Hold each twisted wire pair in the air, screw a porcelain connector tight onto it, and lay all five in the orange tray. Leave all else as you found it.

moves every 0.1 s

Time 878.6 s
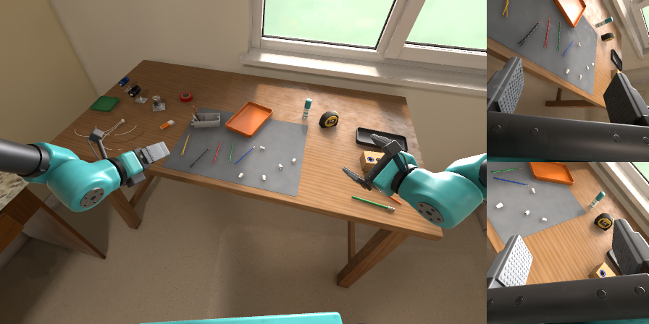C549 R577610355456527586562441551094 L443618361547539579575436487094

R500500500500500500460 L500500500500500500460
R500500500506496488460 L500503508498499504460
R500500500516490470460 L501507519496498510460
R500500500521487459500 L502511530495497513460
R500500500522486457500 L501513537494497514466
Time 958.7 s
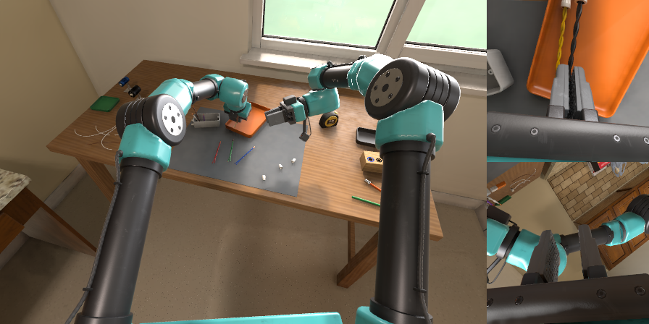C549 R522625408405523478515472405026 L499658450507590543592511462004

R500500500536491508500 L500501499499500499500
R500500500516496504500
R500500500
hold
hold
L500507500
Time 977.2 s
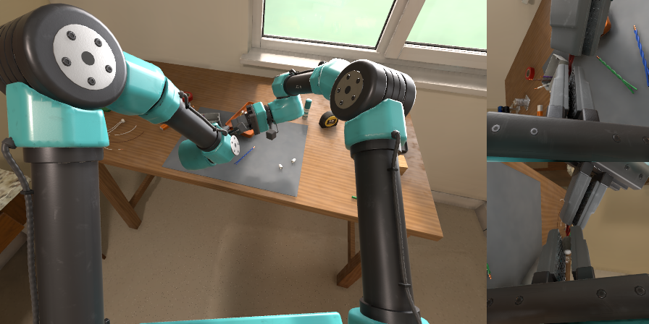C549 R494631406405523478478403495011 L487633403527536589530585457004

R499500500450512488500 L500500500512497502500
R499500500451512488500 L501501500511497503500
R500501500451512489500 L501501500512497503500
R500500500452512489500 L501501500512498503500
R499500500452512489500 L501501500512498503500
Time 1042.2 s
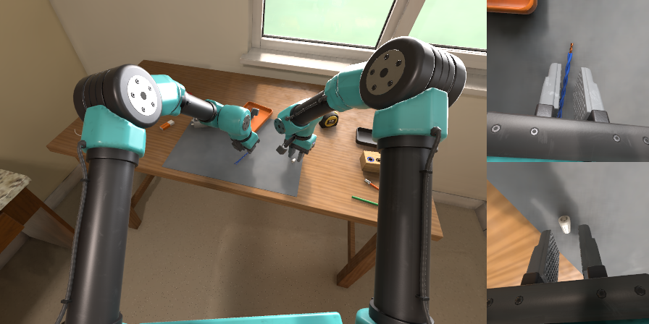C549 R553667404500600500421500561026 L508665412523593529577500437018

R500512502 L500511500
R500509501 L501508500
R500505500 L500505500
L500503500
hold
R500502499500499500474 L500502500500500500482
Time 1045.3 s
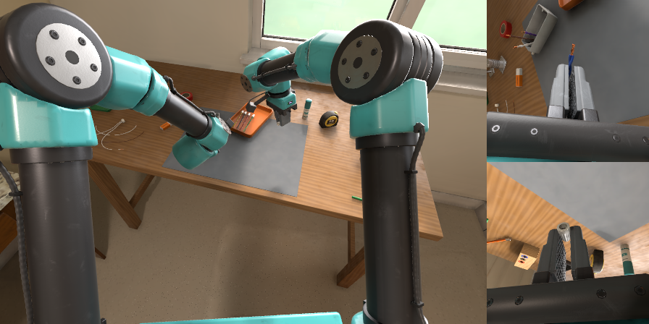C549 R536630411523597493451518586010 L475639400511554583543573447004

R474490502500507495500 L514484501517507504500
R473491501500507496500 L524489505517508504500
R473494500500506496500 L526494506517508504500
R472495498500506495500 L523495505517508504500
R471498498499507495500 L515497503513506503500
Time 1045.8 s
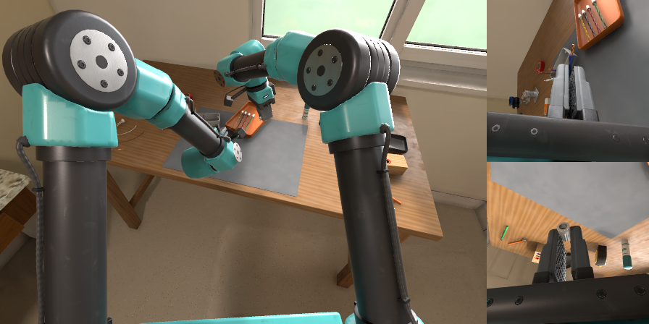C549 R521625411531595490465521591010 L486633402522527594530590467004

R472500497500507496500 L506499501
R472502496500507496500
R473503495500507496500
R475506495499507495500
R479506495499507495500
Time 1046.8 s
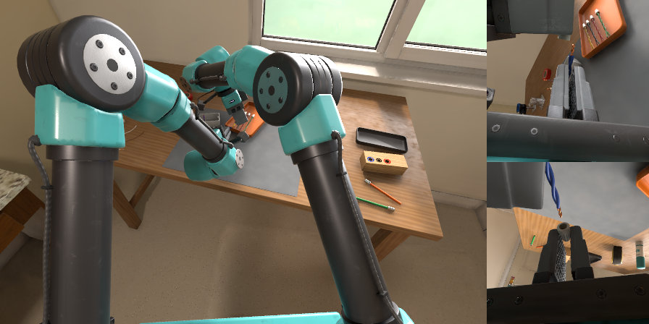C549 R502628408539591483484525596010 L487633402523523595528591471004

R504506498
R503505498
R499504499
R497503499
R495502499
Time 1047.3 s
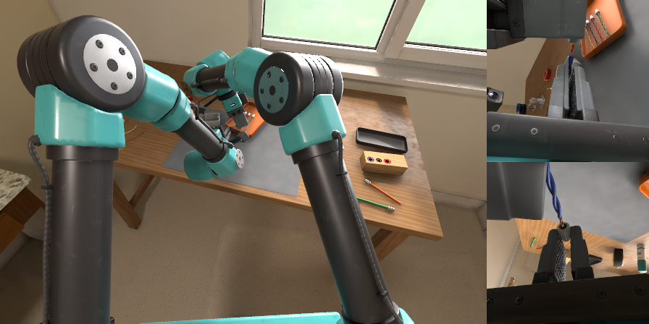C549 R502630407539591483484525596010 L487633402523523595528591471004

R494501499
R494501498
R495501498
R495501499
R497501500
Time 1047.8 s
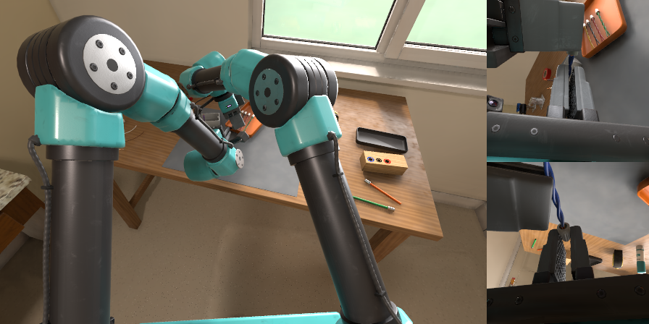C549 R500631406539590483484525596010 L487633402523523595528591471004

hold
R499500500500500500500
hold
R499501500500500500518
hold
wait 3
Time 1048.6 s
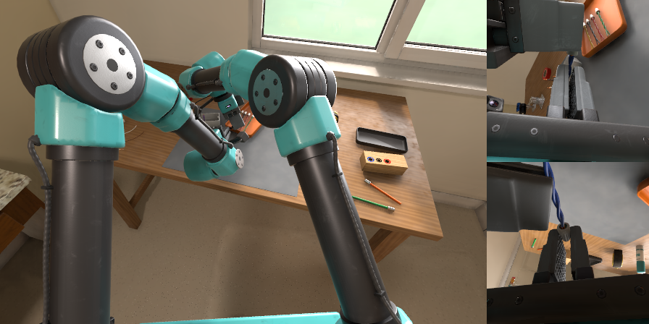C549 R499631406539590483484525595013 L487633402523523595528591471004

hold
hold
hold
R501500500500500501500
R501501500499502508500
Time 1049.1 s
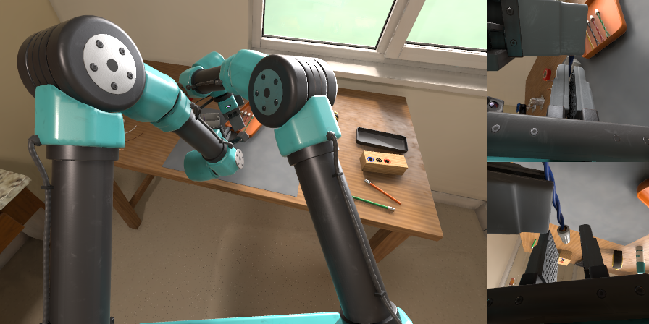C549 R499631406537591482484525595028 L487633402523523595528591471004

R500502499497504514500
R500502499497505517500
R500502499497505518500
R500502500497505518500
R499502500497504518500
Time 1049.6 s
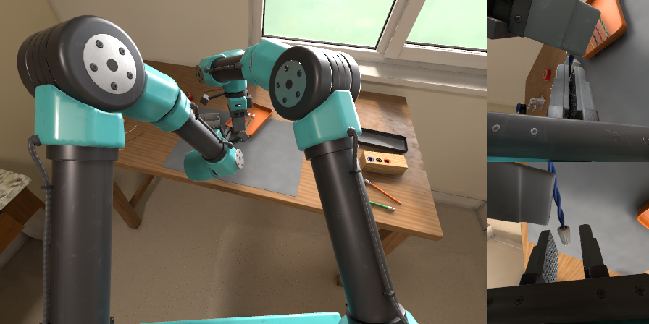C549 R499633406504597475484525596028 L487633402523523595528591471004

R499501500497504517500
R498501499497505518500
R498501499497505518500
R499500500497505517500
R498500500497505517500
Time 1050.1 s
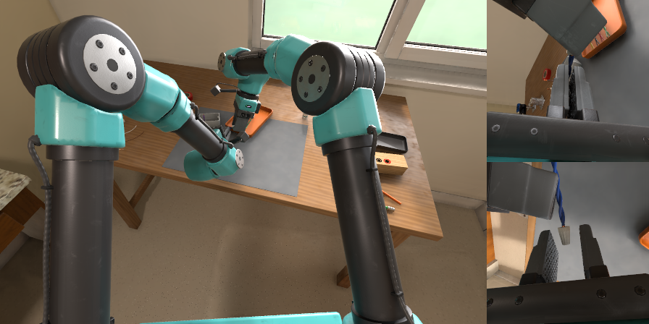C549 R498633406470591471484525596028 L487633402523523595528591471004

R497500499497505518500
R498500499497504518500 L500500500497501499500
R498500500497504518500 L500499500493502498500
R497500500496505518500 L500499501491502498500
R497499500496505518500 L500500500490502498500
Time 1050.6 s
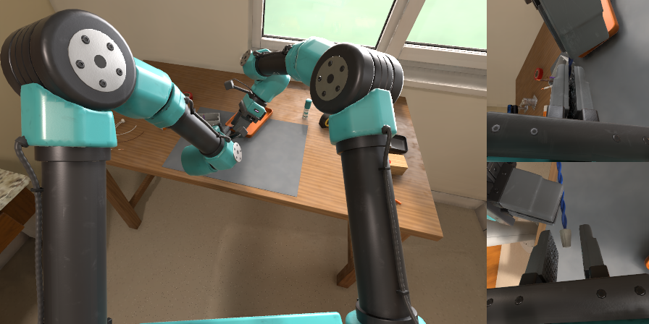C549 R497633406439573470484525595028 L487633403526532591530587461004

R497499500497505518500 L499500500490502498500
R497499500497505517500 L499499500491502498500
R497499499497504517500 L500500500491502498500
R497499499497504518500 L500500500491502498500
R497499500497505518500 L500499500491502498500
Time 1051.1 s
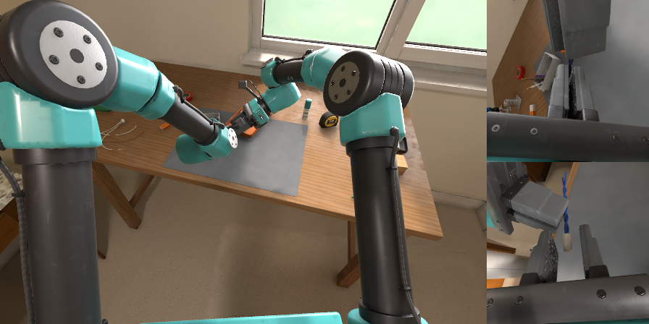C549 R495632405416547474484525596028 L487633403531546583531578446004

R498499501497505518500 L500499500491503498500
R498498500497504518500 L500500500491503498500
R498499500497504517500 L500500501491502499500
R499499500498503510500
R500499500499501503500
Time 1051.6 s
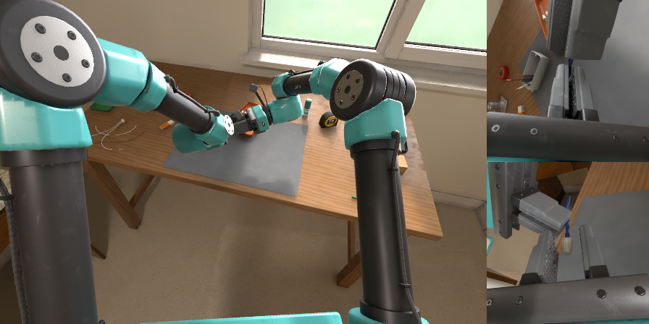C549 R494631406405523478484525596028 L487632403535555576531569435004

hold
hold
R500500500519495505494
R500500500539490509500
R500501500545489510500
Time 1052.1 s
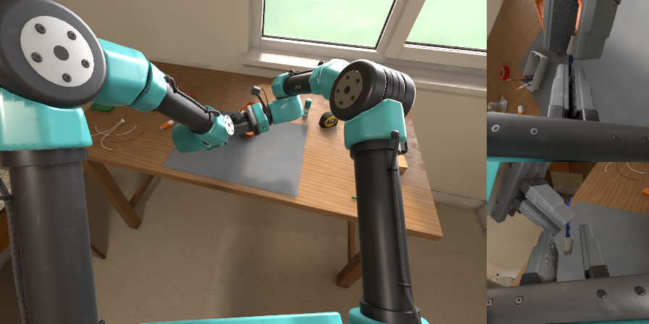C549 R494632406405523478475487596028 L487632403535555576531569435004

R500500500546489511500
R500500500546489511500
R500500500545490510500
R500500500545489510500
R500500500545489510500
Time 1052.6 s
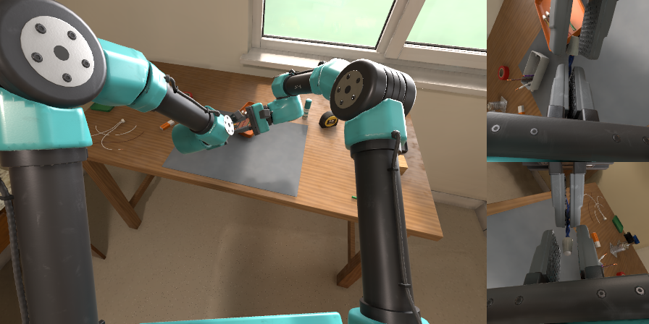C549 R494632406405523478469415544022 L487632403535555576531569435004

R500500500546489511500
R500500500545489511500
R500500500546488511500
R500500500545489510500
R500500500545489510500
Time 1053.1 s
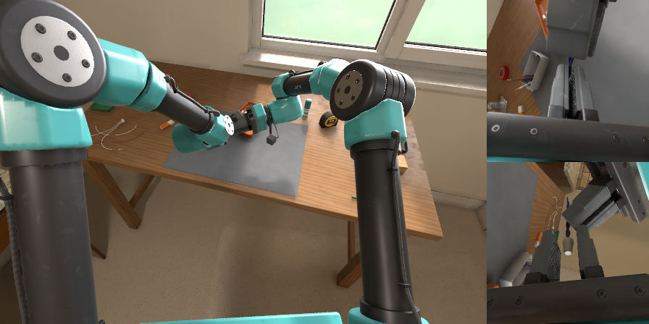C549 R494632406405523478489411456022 L487632403535555576531569435004

R500500500545489510500
R500500500545489511500
R500500500542490510500
R500500500527494506500
hold
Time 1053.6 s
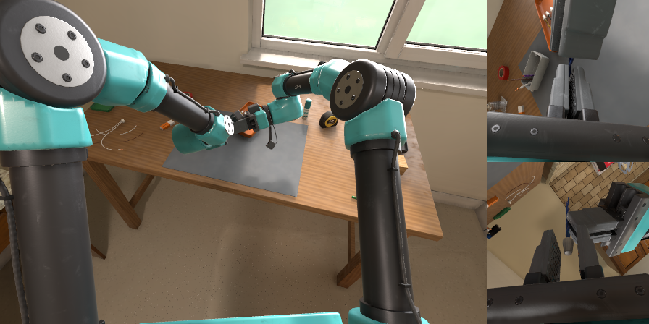C549 R494632406405523478510457410022 L487632403535555576531569435004

hold
hold
hold
R501500500500500500478
hold
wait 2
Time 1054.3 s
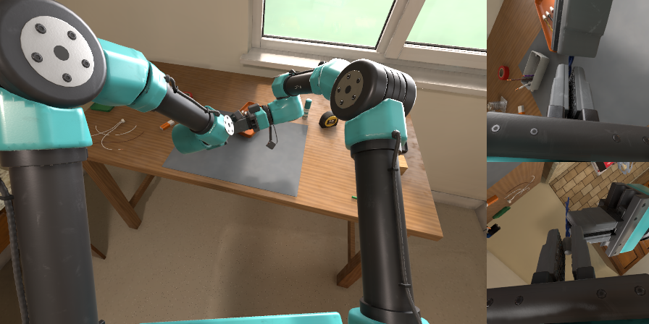C549 R494632406405523478510457410011 L487632403535555576531569435004

R500500500496501499500
R500500500479505495500 L500500499505499501500
R500500500461509491500 L500500499510498502500
R500501500453511489500 L500500500511497502500
R500501501451512489500 L500500500512497502500
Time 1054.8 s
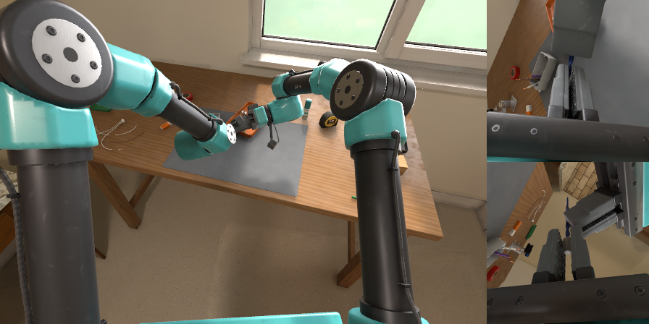C549 R494632405405523478494419442011 L487632403532547582531577444004

R500500500451512489500 L500500500512497503500
R500501500451512488500 L500500500512497503500
R500500500452512488500 L500500499512497502500
R500501500451512489500 L500501500512497503500
R500501500450513489500 L500500500512497503500
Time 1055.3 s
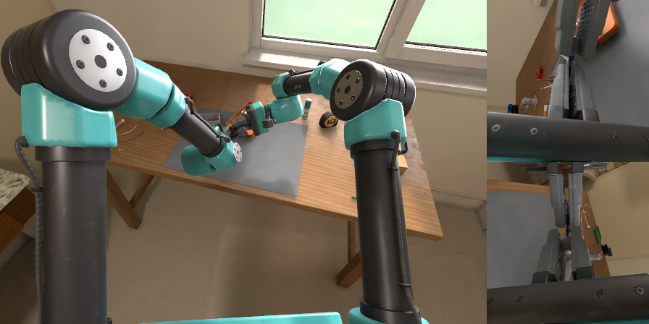C549 R494632405405523478471411534011 L487633402525528593529589465004

R500501500451512488500 L500500500512497502500
R500500500451512488500 L501500500512497502500
R500500500451512489500 L501500500512497503500
R500500500450512489500 L501500500513497503500
R499501500451512489500 L500501500512497503500
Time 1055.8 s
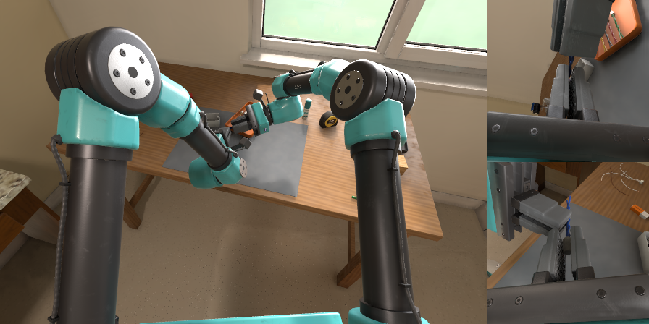C549 R494632405405522478474484595011 L487633402518507598525596488004

R499501500451512488500 L500501500512498502500
R499500500451512488500 L500501500512498502500
R500500500452512489500 L500500500512497503500
R500500500451512489500 L501500500512497503500
R500500500451512489500 L500501501512497502500
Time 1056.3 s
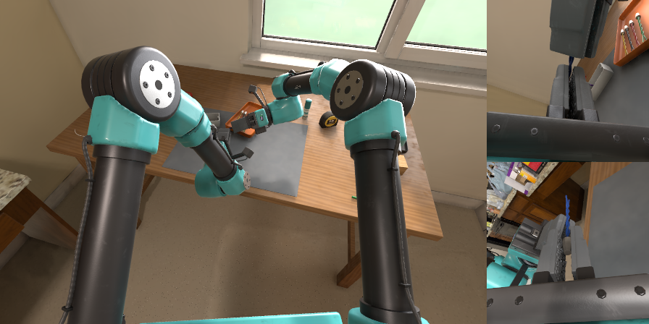C549 R494632405405523478501571570011 L487633402514485598520597512004

R499500500451512488500 L500501501512497502500
R499500500450512488500 L500501500512497503500
R500500500451512489500 L501500500512497503500
R500500500454512489500 L501501500511497503500
R500500500471507493500 L500501500507498502500
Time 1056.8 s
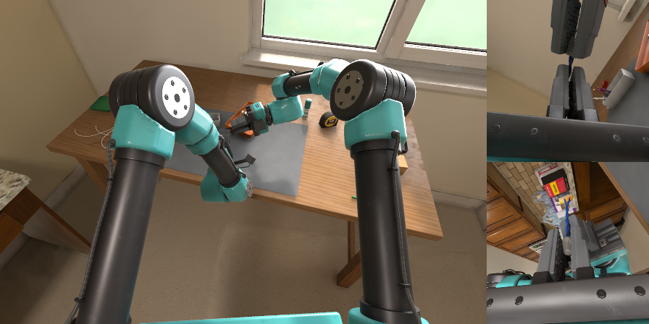C549 R494632405405523478527595482011 L487633402509464593514593534004

R499500500489502498500 L500500500
hold
R500500500
L500500500500501500512
hold
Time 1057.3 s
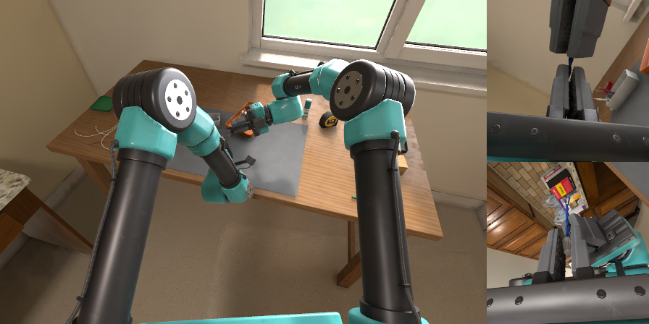C549 R494632405405522478528592473011 L487633402509462592514592536004

L500500500
hold
R500500500503500500500
R500500500519496504500 L500500500497501499500
R500500500538491509500 L499500500493501498500
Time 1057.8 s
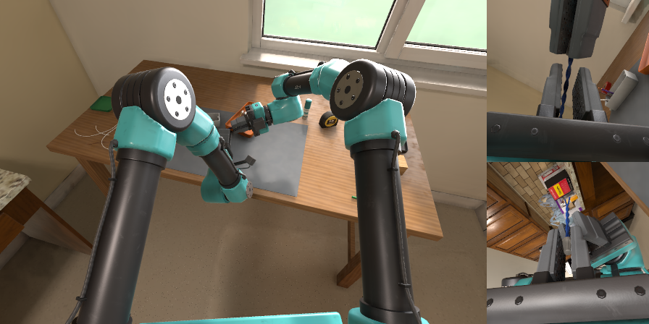C549 R494632405405523478526595485011 L487634402510464593514593535016

R500500500547489511500 L499499500490502498500
R500500500549488511500 L500500500490503498500
R500500500549488511500 L500500500490502498500
R500500500549488512500 L500500500490502498500
R500500500549488512500 L499499500491502498500
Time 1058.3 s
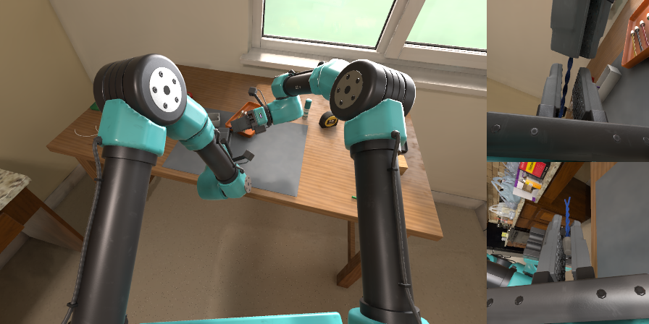C549 R494632405405523478500569572011 L487633402513481597519597516016

R500500500548488511500 L499500500491502498500
R500500500549488511500 L499499500490503498500
R500500500549488511500 L499500500490503498500
R500500500550488512500 L499500500491502498500
R500500500549488512500 L500500500491502498500
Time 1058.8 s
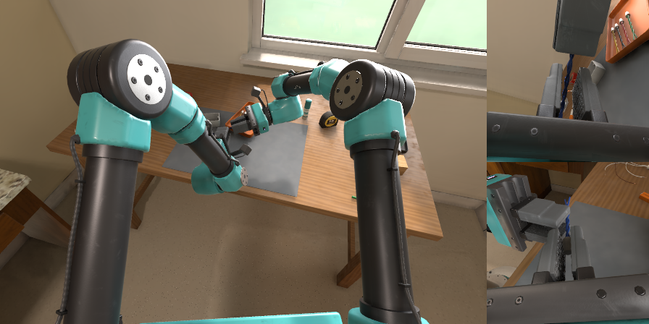C549 R494632405405523478474481594011 L486633402517498599524597498016

R500500500548488511500 L499499500490502498500
R500500500550488511500 L499500500490502498500
R500500500550488512500 L499499500491502498500
R500500500549488512500 L499500500490503498500
R500500500549488511500 L499500501490503498500
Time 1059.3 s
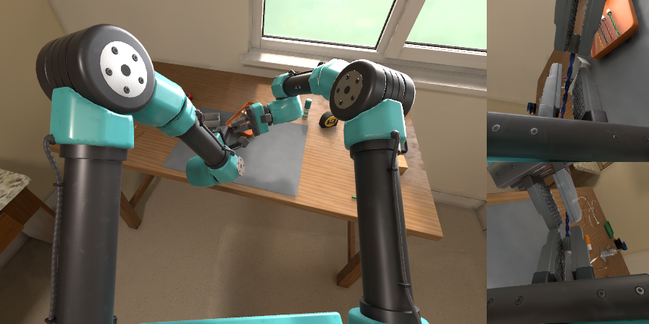C549 R494632405405523478471410532011 L486633402521515597527594480016

R500500500549488511500 L499500501491502498500
R500500500549488511500 L499499500491502498500
R500500500549488512500 L500500500490502498500
R500500500549488512500 L499499500490502498500
R500500500549489511500 L499500500491502498500
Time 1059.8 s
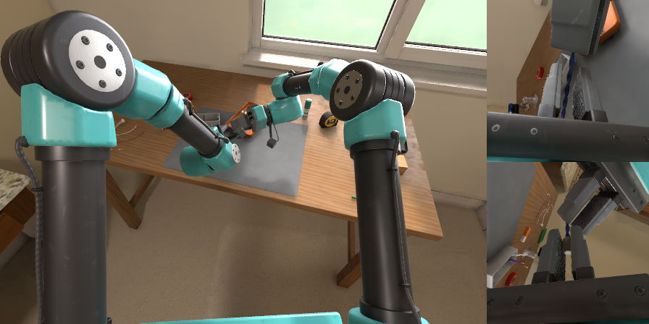C549 R494632405405523478495421440011 L486633403526531592530588462016

R500500500548489511500 L499500500491503498500
R500500500548488511500 L500500500490503498500
R500500500549488511500 L499500500490502498500
R500500500549488511500 L499499500491502498500
R500500500549488512500 L499500500491502498500
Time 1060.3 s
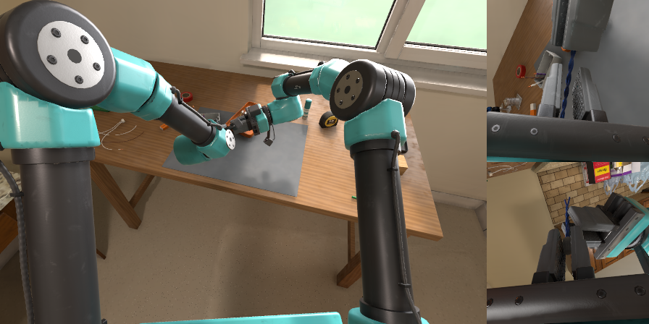C549 R494632406405523478523504403011 L485633403531545583531578446016

R500500500548488512500 L499500500491502498500
R500500500549488511500 L499500500490502498500
R500500500539491509500 L499500500492502499500
R500500500518496504500
hold
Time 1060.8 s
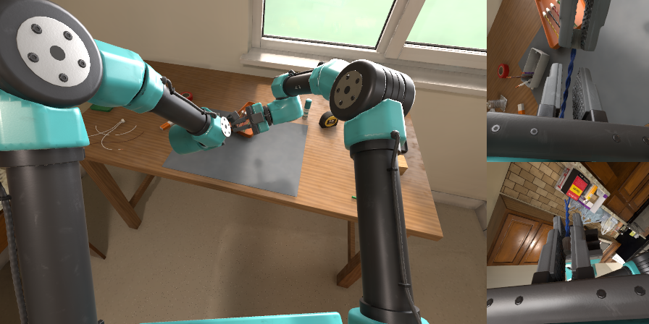C549 R494632405405523478532569435011 L485633403535556575531569435016

hold
L500500500500500500484
hold
hold
hold
